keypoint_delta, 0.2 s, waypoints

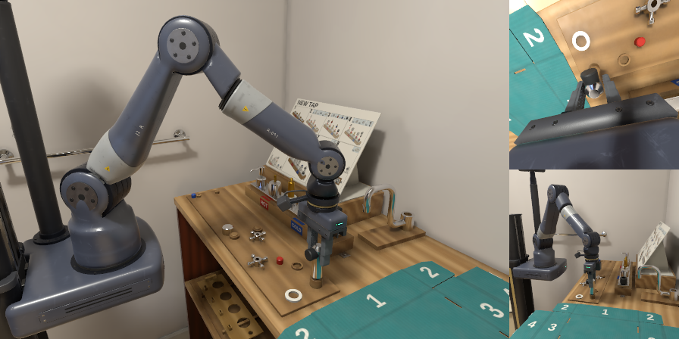R 141 420 604, 0 100 0, -45 0 89, 34. Base. Camera 510, 0 34 94, 100 1 0

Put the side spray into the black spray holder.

R500501500484499531515499470 B500500500
